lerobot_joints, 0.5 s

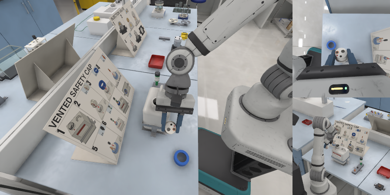R joints -36 16 121 37 42 78, 374 336 168, -14 39 -91, 94 35 0, 36. Torso joints 455. Base. Camera 344 571 582, 30 -58 -76, -89 -46 0
{"j1.pos": -35.9, "j2.pos": 16.4, "j3.pos": 121.1, "j4.pos": 36.5, "j5.pos": 41.8, "j6.pos": 78.2, "grip.pos": 33, "t1.pos": 455.3, "forward.pos": 0.0, "left.pos": 0.0, "turn_left.pos": 0.0}

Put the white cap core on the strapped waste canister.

{"j1.pos": -21.5, "j2.pos": 10.6, "j3.pos": 128.3, "j4.pos": 72.4, "j5.pos": 43.8, "j6.pos": 59.2, "grip.pos": 0, "t1.pos": 455.2, "forward.pos": 0.2, "left.pos": 0.0, "turn_left.pos": 0.0}
